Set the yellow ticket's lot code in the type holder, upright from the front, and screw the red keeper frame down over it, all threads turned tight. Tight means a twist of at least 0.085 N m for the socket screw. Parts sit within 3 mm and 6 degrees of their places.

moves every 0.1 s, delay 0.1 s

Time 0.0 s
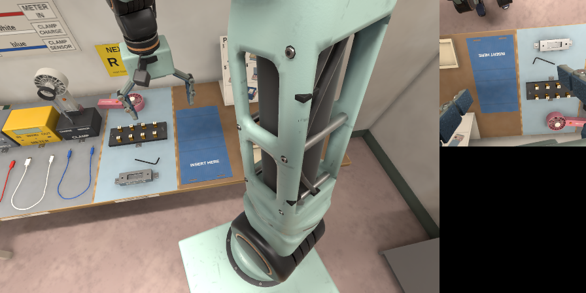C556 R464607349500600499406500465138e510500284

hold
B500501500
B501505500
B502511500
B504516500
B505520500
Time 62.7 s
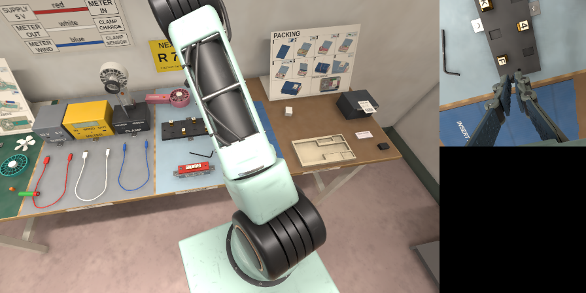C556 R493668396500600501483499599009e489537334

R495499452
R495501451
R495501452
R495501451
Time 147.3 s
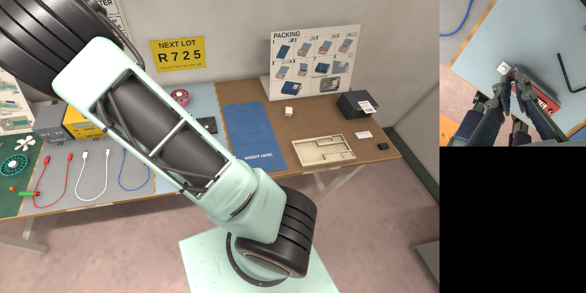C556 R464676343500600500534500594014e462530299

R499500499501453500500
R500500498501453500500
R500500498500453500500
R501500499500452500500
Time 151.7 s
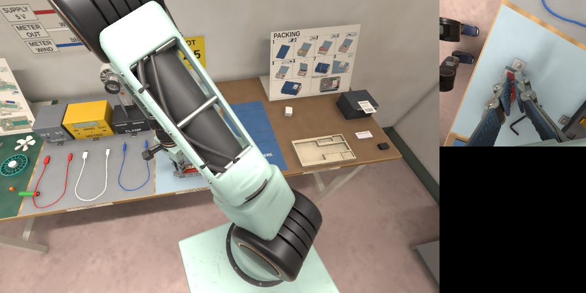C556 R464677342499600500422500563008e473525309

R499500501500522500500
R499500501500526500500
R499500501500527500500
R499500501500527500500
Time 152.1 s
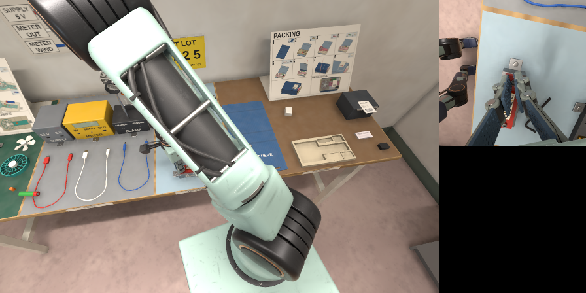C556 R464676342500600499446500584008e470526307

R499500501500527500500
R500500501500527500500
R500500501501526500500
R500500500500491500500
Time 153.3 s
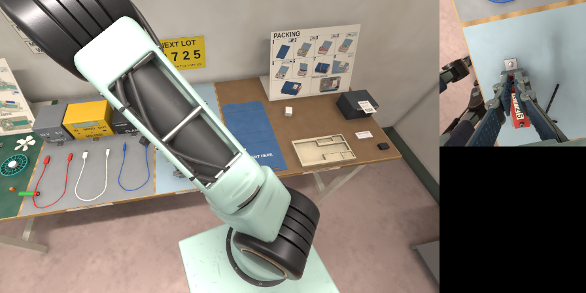C556 R464676343500600500477500597008e467527304

hold
R500501500
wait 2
R500501500500503500500
R500501500500506500500
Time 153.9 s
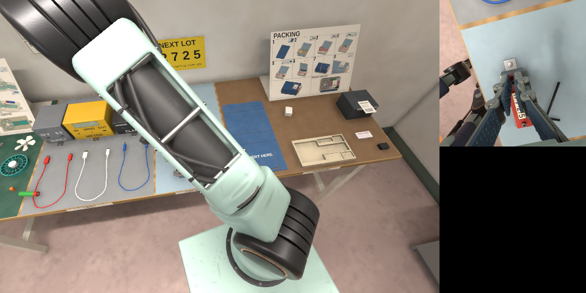C556 R464676343500600500480500598008e467527304

hold
hold
R500501500
hold
hold
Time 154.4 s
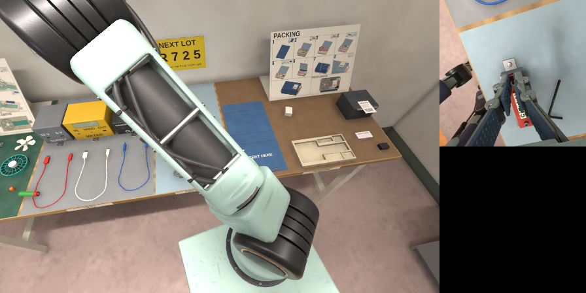C556 R464676343500600500485500599008e466528303

R500501500500501500510
R500501500500500500509
R500501500500500500500
hold
R500495500
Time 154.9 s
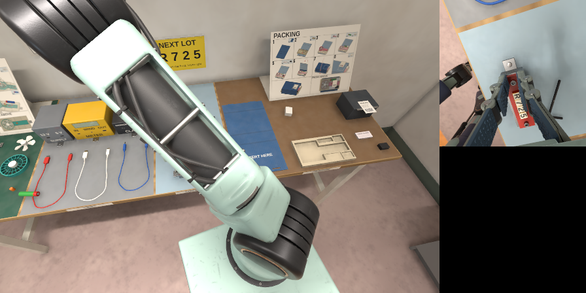C556 R464676343500600500485500599017e466528303

R500485499
R500474497500500500540
R501467495500499500540
R502462493500499500540
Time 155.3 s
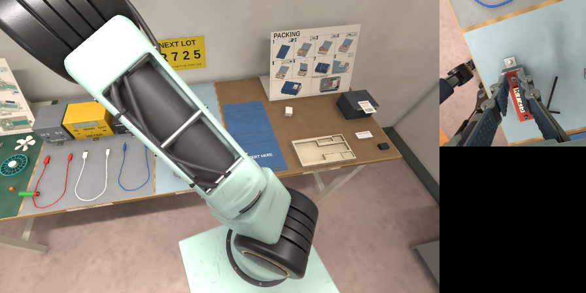C556 R464670342499600500485500599017e468524299

R502459491500499499540
R501464491500498499540
R501473493500499499540
R501484497499500499540
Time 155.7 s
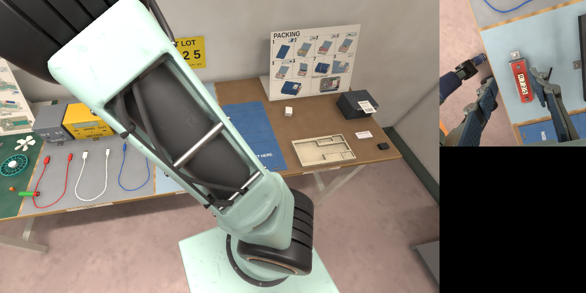C556 R464653339499600501483499599062e476513286

R500493499499500499540
R500499500500499500540
R500500500500500500536
hold
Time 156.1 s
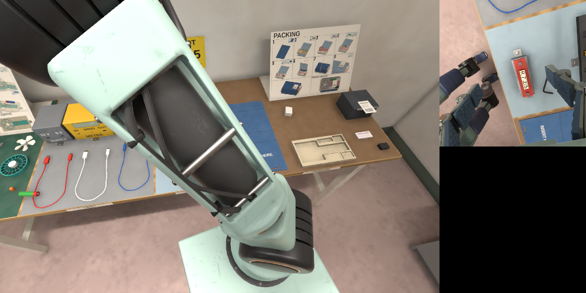C556 R465649338500600500482500598116e479511283

hold
hold
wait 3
R499500501
hold
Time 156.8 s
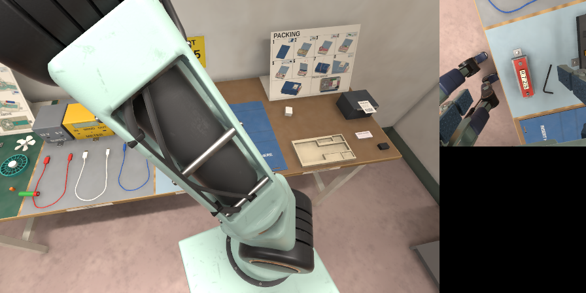C556 R464649338500600500483500598138e478511283

hold
hold
hold
hold
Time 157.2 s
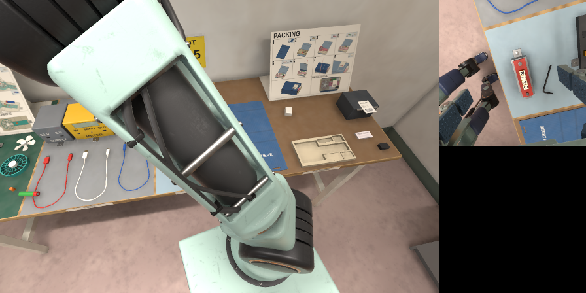C556 R464649338500600500483500598138e478511283

hold
hold
hold
hold
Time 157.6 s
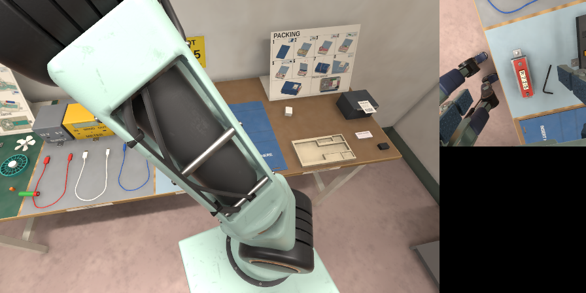C556 R464649338500600500483500598138e478511283

done
